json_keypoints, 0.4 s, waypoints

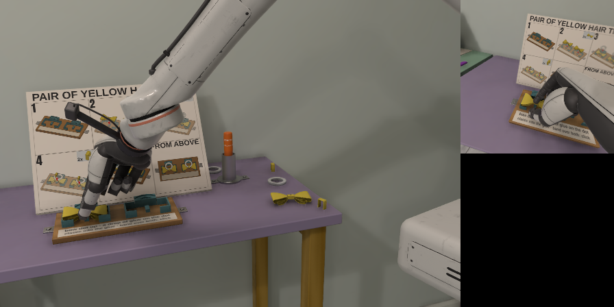R 680 484 52, 20 42 -88, 94 -32 6, 4, tips 22 48 177, 22 85 178, 9 62 106, -14 57 94, -31 55 85. Base. Camera -153 652 393, 82 -50 -29, -53 -85 -3
{"arm": {"points": [655.6, 432.9, 158.0, 668.1, 487.7, 51.3, 691.1, 479.9, 52.7], "thumb": [21.7, 47.8, 176.9], "index": [22.2, 84.7, 178.0], "middle": [9.0, 62.0, 105.6], "ring": [-13.8, 57.1, 93.7], "little": [-30.6, 55.2, 84.8]}, "base": [0.0, 0.0, 0.000]}

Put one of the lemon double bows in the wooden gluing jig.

{"arm": {"points": [655.3, 432.1, 176.4, 667.4, 487.0, 69.6, 690.9, 479.0, 71.1], "thumb": [21.7, 48.0, 176.8], "index": [22.0, 84.8, 178.0], "middle": [8.9, 62.0, 105.8], "ring": [-13.9, 57.3, 92.8], "little": [-30.4, 56.0, 84.3]}, "base": [0.2, -0.7, 0.000]}
